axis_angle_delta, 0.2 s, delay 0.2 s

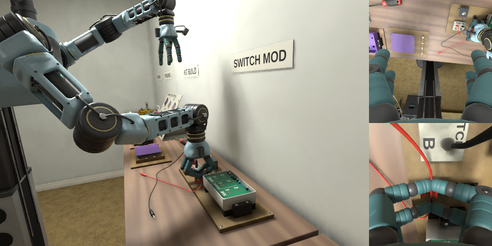R 507 -243 27, 0 0 -100, 99 -10 0, 0, tips 19 -3 110, 19 6 110, -19 5 110, -19 -5 111. L 519 -5 436, 0 0 -100, 0 -100 0, 112, tips 19 66 131, 19 -66 131, -19 -66 131, -19 66 131. Base. Camera 235 -852 361, 35 91 -21, 92 -37 -7

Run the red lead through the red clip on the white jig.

right position: -0.2 0.0 -1.9; thumb: 0.0 1.5 -1.3; index: 0.0 -2.1 -2.1; middle: 0.0 -2.0 -2.0; ring: 0.0 2.1 -2.2
left position: 0.0 0.0 0.0
